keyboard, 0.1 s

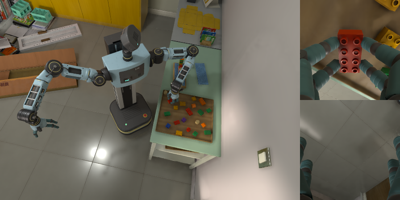R -619 1130 382, 0 100 0, 88 0 47, 112, tips 19 -66 131, 19 66 131, -19 66 131, -19 -66 131. L 258 1304 720, 0 100 -1, 46 -1 -89, 25, tips 19 21 130, 19 -20 130, -19 -21 130, -19 20 130. Base. Camera 1358, 5 88 48, 100 -5 0

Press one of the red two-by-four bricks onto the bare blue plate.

L> d20 w13 q3 x15
